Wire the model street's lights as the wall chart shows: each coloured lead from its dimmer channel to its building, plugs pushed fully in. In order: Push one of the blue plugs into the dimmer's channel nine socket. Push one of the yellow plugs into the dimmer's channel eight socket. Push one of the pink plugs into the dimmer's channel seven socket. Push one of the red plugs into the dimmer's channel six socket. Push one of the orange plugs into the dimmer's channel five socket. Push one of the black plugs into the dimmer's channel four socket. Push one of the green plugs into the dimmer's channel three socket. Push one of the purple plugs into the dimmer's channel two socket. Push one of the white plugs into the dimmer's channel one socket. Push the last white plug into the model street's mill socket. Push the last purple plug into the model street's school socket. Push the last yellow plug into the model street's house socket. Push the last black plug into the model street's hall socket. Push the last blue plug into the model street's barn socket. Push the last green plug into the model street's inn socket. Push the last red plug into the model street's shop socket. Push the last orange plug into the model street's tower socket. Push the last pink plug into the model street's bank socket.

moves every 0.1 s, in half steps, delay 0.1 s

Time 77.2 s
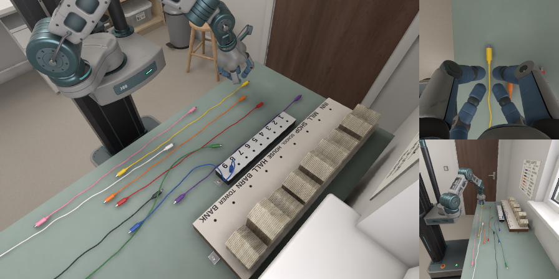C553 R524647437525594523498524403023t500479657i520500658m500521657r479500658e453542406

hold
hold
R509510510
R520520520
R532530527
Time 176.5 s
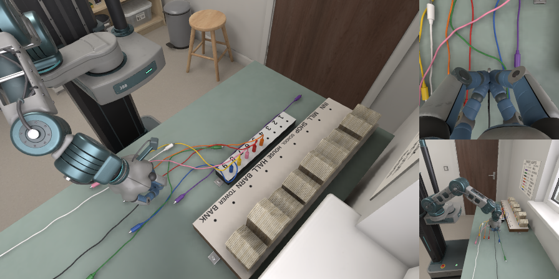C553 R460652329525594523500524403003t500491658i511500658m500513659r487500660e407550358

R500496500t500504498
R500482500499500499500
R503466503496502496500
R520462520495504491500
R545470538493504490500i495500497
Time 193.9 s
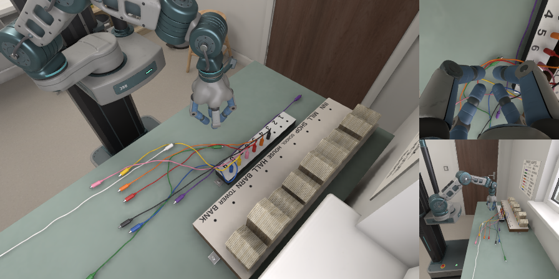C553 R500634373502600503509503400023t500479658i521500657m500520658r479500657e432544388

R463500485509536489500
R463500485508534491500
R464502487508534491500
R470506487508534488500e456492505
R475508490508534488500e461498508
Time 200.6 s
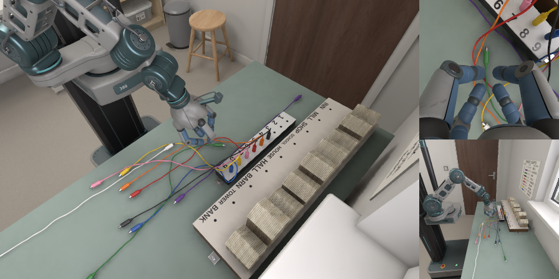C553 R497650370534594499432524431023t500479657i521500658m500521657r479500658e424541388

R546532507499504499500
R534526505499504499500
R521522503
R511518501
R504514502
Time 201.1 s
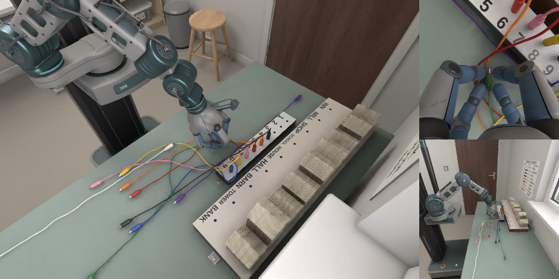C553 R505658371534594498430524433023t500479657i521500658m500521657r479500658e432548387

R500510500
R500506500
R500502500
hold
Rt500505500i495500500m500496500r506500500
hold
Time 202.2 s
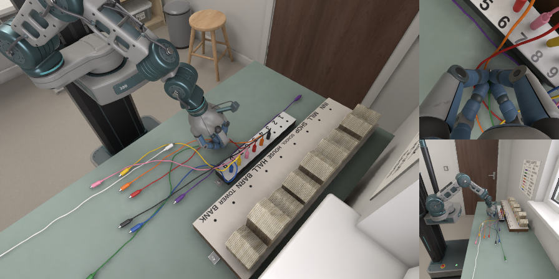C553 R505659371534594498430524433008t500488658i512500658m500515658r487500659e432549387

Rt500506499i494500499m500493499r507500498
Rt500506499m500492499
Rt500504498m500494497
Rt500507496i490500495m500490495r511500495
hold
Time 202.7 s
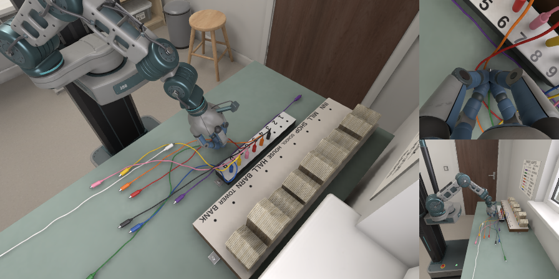C553 R505659371534594498430524433005t500489659i510500659m500514659r488500660e432549387

hold
Rt500506497i492500496
Rt500505497
hold
R501500499
R501496499i493500496
R501488501
R500478500t500505497
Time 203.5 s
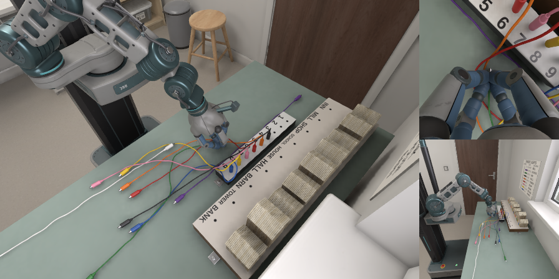C553 R506657371534594498430524433005t500489658i510500659m500514659r488500660e432548387

R500474500
R500470500t500504497
R500476500t500504498
R500488500t500504498i494500496
hold
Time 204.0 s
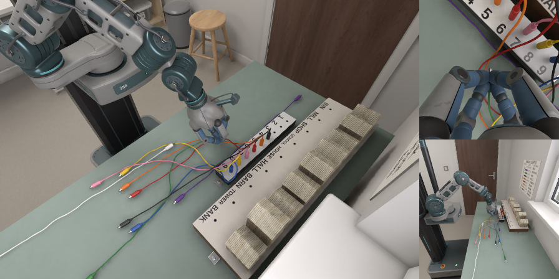C553 R505652371534594498430524433006t500489658i510500658m500514659r488500660e430545388

hold
Rt500504498i494500497
R500492500497498500500
R500478500494494500500
R507468505490488498500t500503498
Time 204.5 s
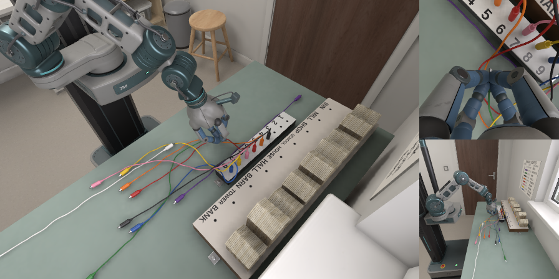C553 R506649371534594497431523431006t500489658i510500658m500514659r488500660e429543389

R516466512487482498500i495500497
R531472523483478496500
R549482537481476493500
R563490546481474493500
R567494548479474492500
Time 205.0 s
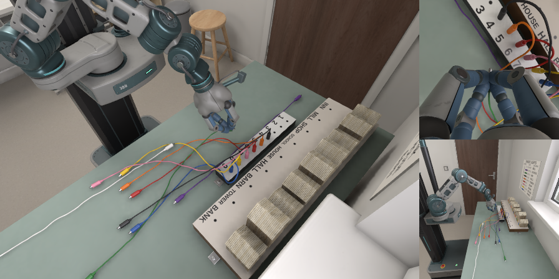C553 R516643378540591490448514415006t500489657i510500658m500514659r488500660e432541394

R567496548481474490500t500503498
R565494546481474488500
R565494546481474488500
R565496549481474488500
R567496548482474486500
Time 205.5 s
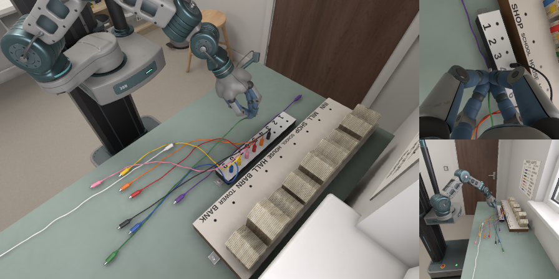C553 R534642391552584486472501404006t500489657i510500658m500514659r488500660e442545401

R565496546484474485500t500502498i496500497
R559502536485478486500
R546518518489484491500t500502499
R534528502495490494500i496500498
R520530490
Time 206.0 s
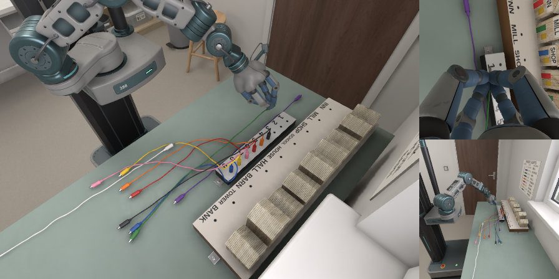C553 R549644398562578487489492401007t500488657i510500657m500514659r488500660e450552403

R512528489
R509526489
R508524491
R505518490501498499500
R503510495503498497500
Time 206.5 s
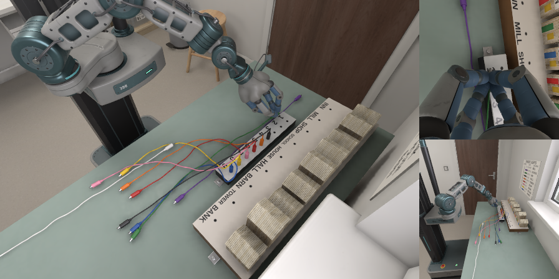C553 R551651395562577488490493401007t500488657i510500657m500514659r488500660e454556402

R502506496503498495500
R500504497t500501499i498500498m500492496r509500495
R500504497502498496500t500495500i504500500m500497497r502500497
R500506497503496497500t500489501i511500501m500503498r495500498
R499506496504496496500t500488501i513500501m500505498r493500498
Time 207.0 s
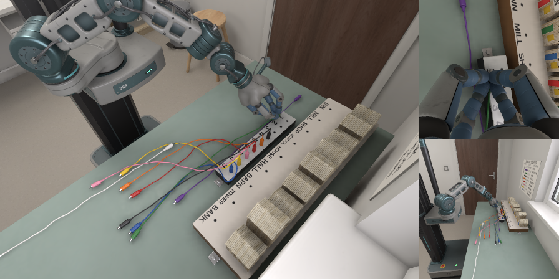C553 R552652395566575491492495400013t500483657i515500657m500515658r487500658e454557400

R497508494508494491500t500493501i509500501m500505499r492500499
R497510494511490485500t500499500i503500500m500505500r493500500
R496510493512486481500t500502500m500504500
R495510494515484478500i498500499r499500500e484528461
R495512494517482477500t500502500i498500500m500503501r501500500e486534454
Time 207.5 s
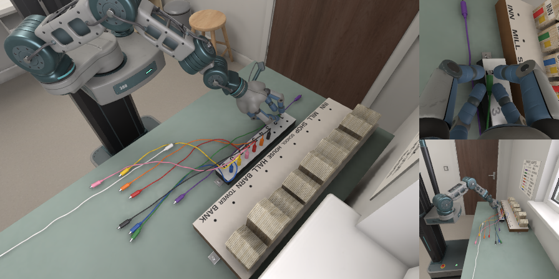C553 R552653394576564504502505400023t500478658i522500658m500520657r479500657e451561393

R495512494517482477500e487542453
R495514494515484478500m500500501
R495510494515484478500t500501500i499500500
R496508496512488484500r501500500
R499508499507492493500m500500501
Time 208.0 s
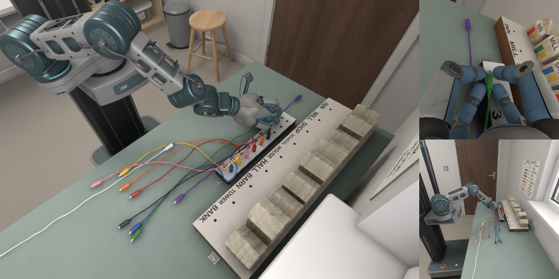C553 R551654393586547522517515403021t500480658i520500658m500520657r480500657e449571382

Rt500503499i496500499m500498499r504500499
Rt500509495i486500493m500487493r514500493
Rt500516491i475500485m500476486r525500485
Rt500519489i472500481m500469481r532500479
R499502501t500508496i486500492m500479488r523500487
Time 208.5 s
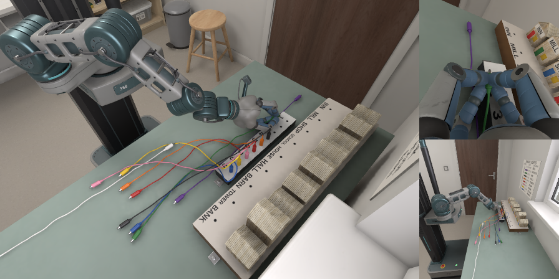C553 R551654393586546524519517403007t500490653i508500652m500515655r483500656e449572381

R499500501
R499498501t500512493i480500486m500473482r530500480
R499496501
R497494503
R498494504
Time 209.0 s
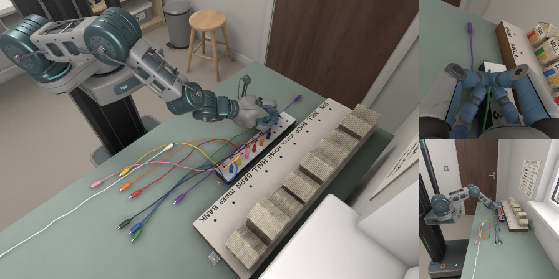C553 R551654393585546524519517403007t500490653i508500652m500515655r484500656e448571381

R497490505499502501500
R495484507497504503500
R494476511495506507500
R491474511495506510500
R492474512494506511500
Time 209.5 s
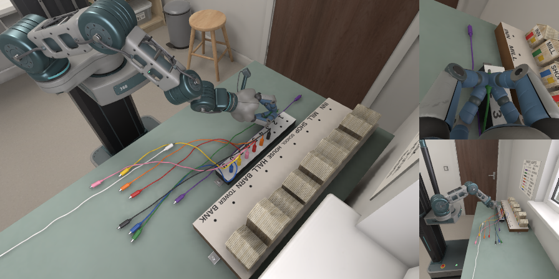C553 R549649395584550520514515402007t500490653i508500652m500515655r484500656e446564386

R495476512494506511500
R497482511494506508500
hold
hold
hold
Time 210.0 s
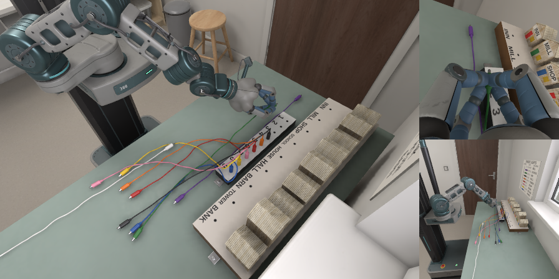C553 R548646397582556515510512401007t500490653i508500652m500515655r484500656e445558390

R500500500
R500498500500498503500
R500496500498494507500
R500494500497488511500
R499492501495482515500
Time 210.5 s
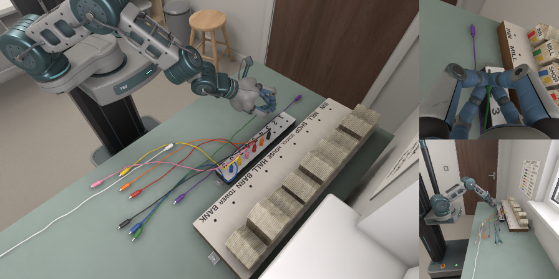C553 R548645397578560518514511402007t500490653i508500652m500515655r484500656e445557389

R499490501492478521500
R499490501489476523500
R500488503489474523500
R500488503486474523500
R498490504483474523500
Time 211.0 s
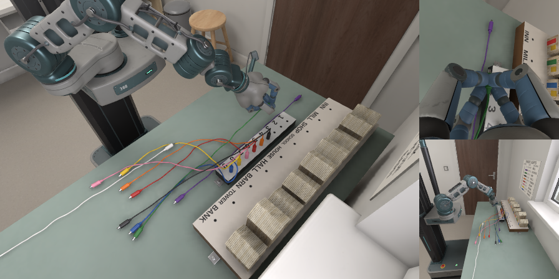C553 R547643398559576526534506406007t500490653i508500652m500515655r484500656e450553385

R498488504482472522500
R500490500483472520500
R500494497480474520500
R499496496478474517500
R496494496476474516500
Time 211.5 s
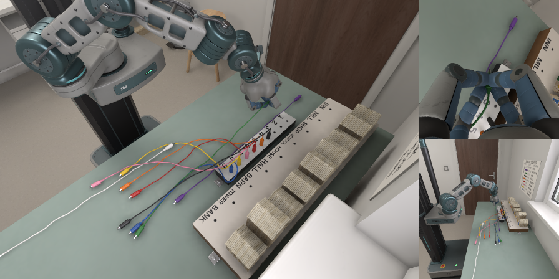C553 R546641398538590523557498418007t500490653i508500652m500515655r484500656e457552386

R496494493478474514500
R496496493477474513500
R496496493474474513500
R497496494474474510500
R497496494473474508500
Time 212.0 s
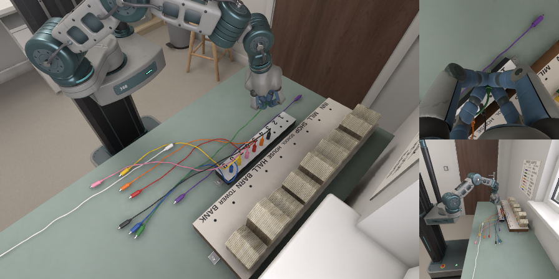C553 R544640395523597510576489436007t500490653i508500652m500515655r484500656e462551390

R495498494471474507500
R495496497473474506500m500472482e501506534
R495498494471474504500
R493498493472474501500
R495498494470474500500i480500486
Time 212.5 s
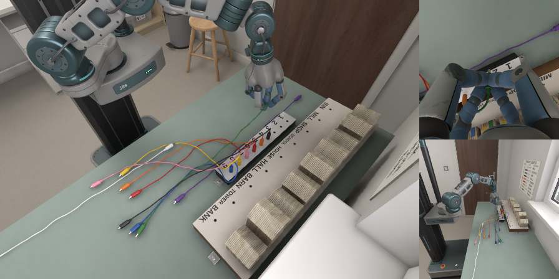C553 R543639393518598491590480461006t500490653i508500652m500515655r484500656e463551398

R495496494470474500500
R495496494470474497500
R493498495472474496500
R492498494472474493500
R493498493472474493500
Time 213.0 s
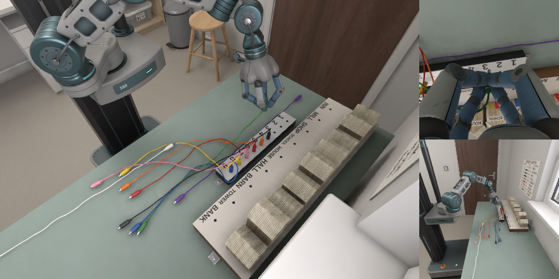C553 R541638391526592471595470490006t500490653i508500652m500515655r484500656e460548405

R495500488474474491500
R505510479476478492500
R522526467486486494500
R532534464492492497500
R530530468
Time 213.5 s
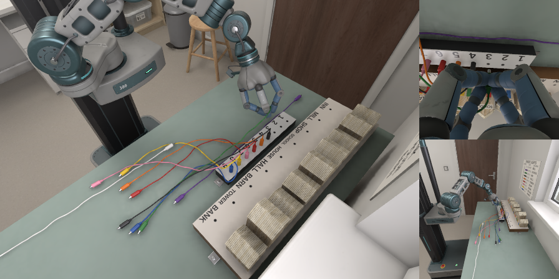C553 R545642384537585462593465512006t500490653i508500652m500515655r484500656e461551406

R521520476
R515514481
R511510488
R509508492
R506506495
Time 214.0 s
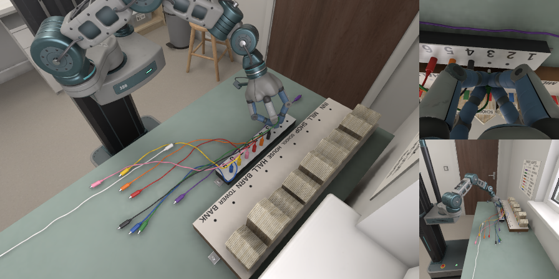C553 R549646379537584461593465512006t500490653i508500652m500515655r484500656e465554404

hold
hold
hold
R499510501
R497518503
R499518501
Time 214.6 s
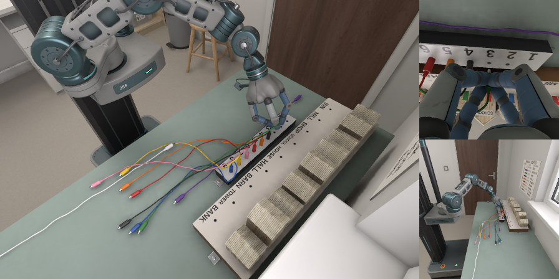C553 R549648379537584461593465512006t500490653i508500652m500515655r484500656e466555404

R500514500
R500512500500500497500
R500514500e497512500
R499516501e501518501
R500520500
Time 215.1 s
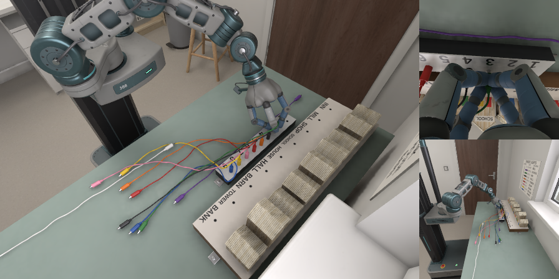C553 R550651379539584461592463512006t500490653i508500652m500515655r483500656e466558404

R500522500
R497526500
hold
hold
R500512500501500504500
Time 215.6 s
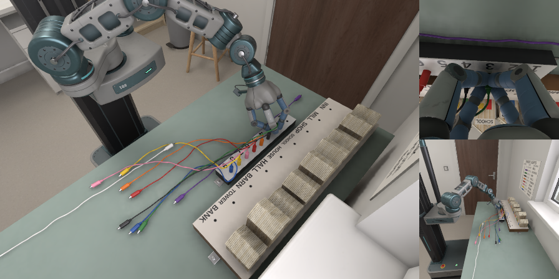C553 R549653379539583461592462512006t500490653i508500652m500515655r483500656e466559404

R500508500
R500502500
R500498500
R500498500
hold
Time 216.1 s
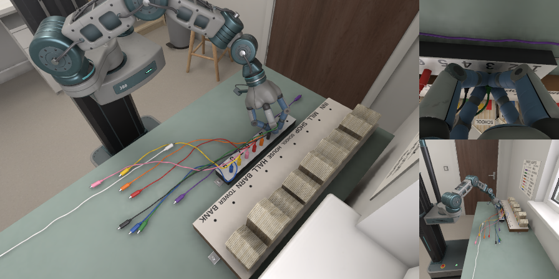C553 R549653379538584461593464512006t500490653i508500652m500515655r484500656e466558404

hold
Rt500510494i483500488m500475484r527500483
Rt500501499i495500497m500487493r515500492
R500496500t500491503i510500503m500503500r499500499
Rt500487504i515500505m500508502r493500501
R500498500m500508502r493500501
Rt500495502i508500503m500507502r494500501
Rt500497501m500503501r495500501
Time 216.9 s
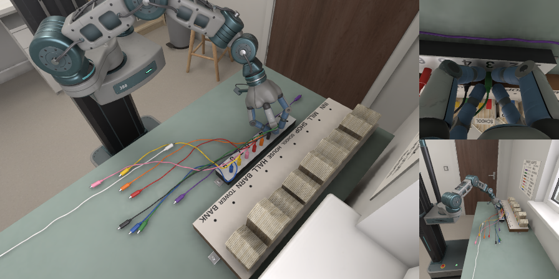C553 R550652379538584461592464512025t500478656i520500656m500523657r477500657e466558404

Rt500497501i504500501m500500501
Rt500497502i504500502m500499500r498500501
Rt500497502i505500502
R500500500r500500501
R499498499t500496501i505500502
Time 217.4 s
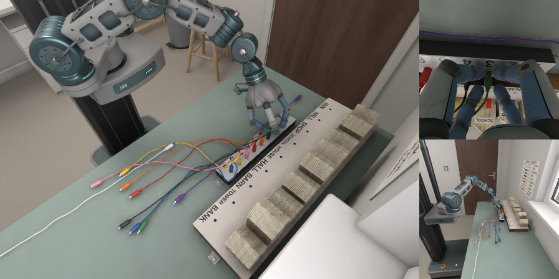C553 R549652379538584461592464512027t500478657i522500657m500524658r474500658e466558404

R499492499
R500486500t500498501i504500502r501500500
R498476504t500501500i501500501
R491468508t500502499i498500499
R484458515t500502499r500500499
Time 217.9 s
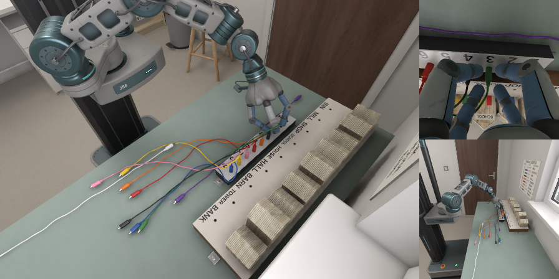C553 R549648379538584461593464512030t500475658i526500659m500524658r476500658e464554404

R476450521
R479456519
Re499466501
R499498501e518468500
Re520466501
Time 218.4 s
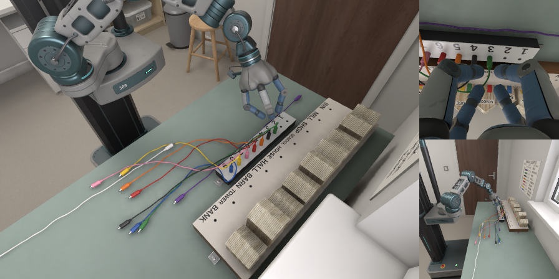C553 R545639383538584461592464512028t500476658i524500658m500524658r476500657e461545406

Re520466501
hold
R499498501501504501500t500501499i498500499m500498499r501500499
R491492508504512504500t500506497i491500496m500491496r508500496
R485486516509520508500t500501500i498500499m500498499r501500500
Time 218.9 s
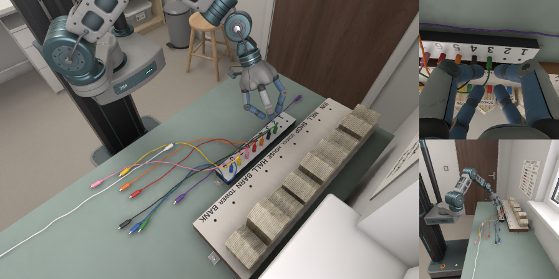C553 R544638384536585461593465510026t500477657i523500657m500522657r477500657e464542406

R482484524511526509500t500506497i490500495m500490495r510500496
R481482527512530511500t500512494i481500490m500481490r518500491
R486484526515534511500t500516492i477500487m500477487r523500487
R497488524516534509500t500493504i510500505m500510505r491500505e542466511
R513494523516532509500t500492505i508500505m500507505r493500505
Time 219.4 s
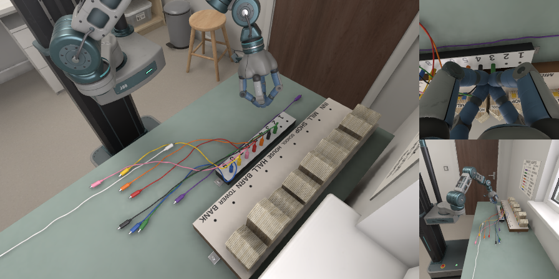C553 R540634390519591464594473481003t500488652i510500651m500510651r490500651e468538408

R528498528516532509500t500492504i510500505m500510505r490500505
R531498520517532507500t500497502i505500503
R533500519517532504500
R536502522517532504500
R536502522518532502500
